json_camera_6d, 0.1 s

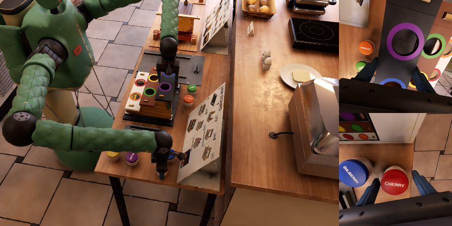R -35 253 1269, -2 66 75, 3 75 -66, 75. L -9 -167 1454, -2 66 75, -99 -14 10, 76. Base. Camera 1150, 2 -66 -75
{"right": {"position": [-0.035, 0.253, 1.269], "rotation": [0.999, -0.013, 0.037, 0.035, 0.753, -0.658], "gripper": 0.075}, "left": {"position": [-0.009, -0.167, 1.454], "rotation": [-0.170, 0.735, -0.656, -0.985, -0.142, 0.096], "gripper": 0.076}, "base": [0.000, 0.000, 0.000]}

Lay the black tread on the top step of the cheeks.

{"right": {"position": [-0.035, 0.252, 1.269], "rotation": [0.999, -0.012, 0.039, 0.035, 0.749, -0.662], "gripper": 0.075}, "left": {"position": [-0.009, -0.166, 1.455], "rotation": [-0.170, 0.735, -0.657, -0.985, -0.144, 0.094], "gripper": 0.066}, "base": [0.000, 0.000, 0.000]}
